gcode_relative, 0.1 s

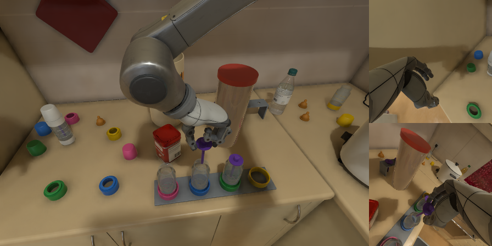R 419 -96 220, 0 -1 -100, 17 -99 1, 35, tips 14 25 135, 26 76 135, 7 77 135, -11 46 62. L 431 426 282, 0 0 -100, -26 -97 0, 56, tips 13 -15 134, 25 -86 136, 7 -87 135, -11 -44 71. Base. Head -8 42. Camera 137 -8 546, 73 -10 -67, -14 -99 0

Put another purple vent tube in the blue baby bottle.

T1 G91 G1 X0.3 Y0.0 Z-16.9 A0.0 B0.0 C0.0 S19.8
